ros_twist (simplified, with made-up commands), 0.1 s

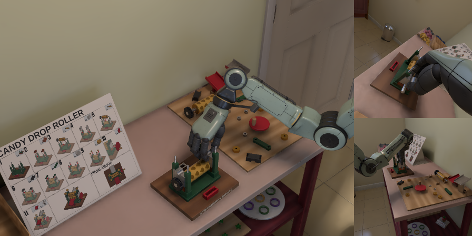R 569 319 115, 0 2 -100, 6 100 2, 19, tips 19 37 148, 28 75 150, 5 75 150, -16 71 146. Base. Camera -197 1321 1358, 51 -56 -66, -74 -67 0

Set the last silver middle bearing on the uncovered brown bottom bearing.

twist: {linear: {x: 0.000, y: 0.000, z: 0.000}, angular: {x: 0.00, y: 0.00, z: 0.00}}
gripper: {position: 0.020}
thumb: {thumb_x: 0.000, thumb_y: 0.000, thumb_z: 0.000}
index: {index_x: 0.000, index_y: 0.000, index_z: 0.000}
middle: {middle_x: 0.000, middle_y: 0.000, middle_z: 0.000}
ring: {ring_x: 0.000, ring_y: 0.000, ring_z: 0.000}
cmd_vel: {linear: {x: 0.000, y: 0.000}, angular: {z: 0.00}}
